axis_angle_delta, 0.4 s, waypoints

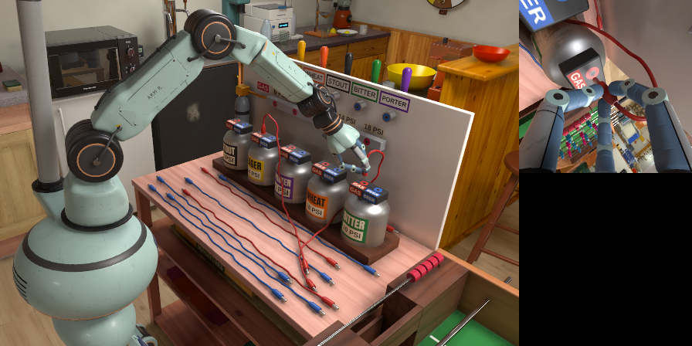R 659 -262 256, 45 -44 -78, 55 -55 63, 11, tips 0 -12 145, 15 5 145, -12 5 144. Base. Camera -305 -945 844, 57 67 -47, 78 -63 3

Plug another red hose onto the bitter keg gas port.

position: 0.3 -0.5 -0.8; rotation: 0.96 -0.29 -0.01 4.2; gripper: 0.0; thumb: -0.1 0.5 -0.2; index: -2.0 -0.4 -1.0; middle: 2.1 -0.7 -1.3
base: 0.0 0.0 0.0
